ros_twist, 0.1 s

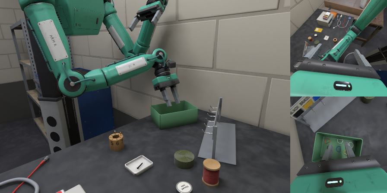R 556 -97 97, 38 -30 -88, -62 -78 0, 41. L 415 -34 423, -19 -76 -61, -93 35 -14, 110. Camera 648 -848 371, -27 91 -31, 96 26 -4

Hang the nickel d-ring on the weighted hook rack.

right_twist: {linear: {x: 0.014, y: 0.000, z: -0.070}, angular: {x: 0.40, y: 0.45, z: -0.41}}
right_gripper: {position: 0.041}
left_twist: {linear: {x: 0.000, y: 0.000, z: 0.000}, angular: {x: 0.00, y: 0.00, z: 0.00}}
left_gripper: {position: 0.110}
